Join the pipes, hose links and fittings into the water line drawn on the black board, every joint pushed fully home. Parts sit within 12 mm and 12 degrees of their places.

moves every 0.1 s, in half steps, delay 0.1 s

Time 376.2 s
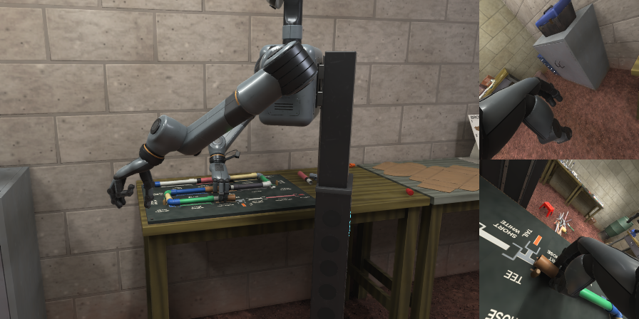C513 R483626632495600499518500402019t517526624i525561625m506562625r487542557e526531710 L432588506500600500599500487056t516489623i527417624m506417624r487460567e528500467

Rt500499500i500502500m500502500
Rt500499500i500502500m500502500
R499496502t500498500i500502500m500502500
R504474506500498500500t500494499i501511499m500509499r500499504
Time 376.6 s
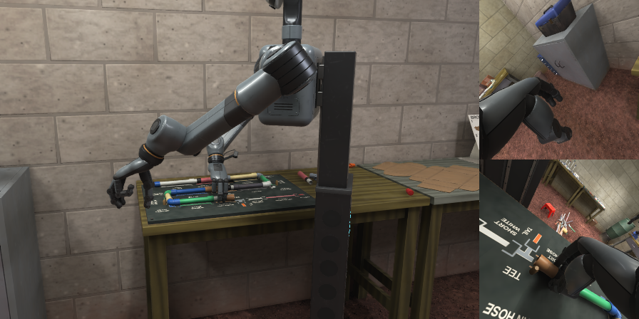C513 R482626632495600499519500402024t517524624i525564625m506565625r487542557e525531710 L431588506500600500599500487056t516489623i527417624m506417624r487460567e528500467

R516452514500496500500t500489500i501514499m500513499r500499505
R540448531500492500500t500486500i502517500m500516500r500499505
R563458550501486498500t500492500i501510500r500499505e547442534
R577476563501482498500r500499505e560448530
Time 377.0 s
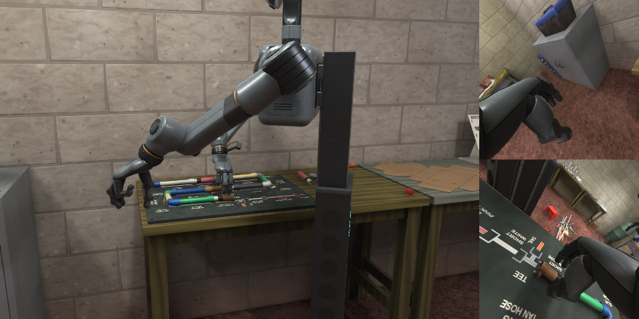C513 R487616637494600499524500403052t517512623i527581625m506580625r487541562e529524714 L431588506500600500599500487056t516489623i527417624m506417624r487460567e528500467

R580490567501482498500e566460523
R584498568499482497500e565458519
R584500570499482497500e561456513
R582500567501480498500
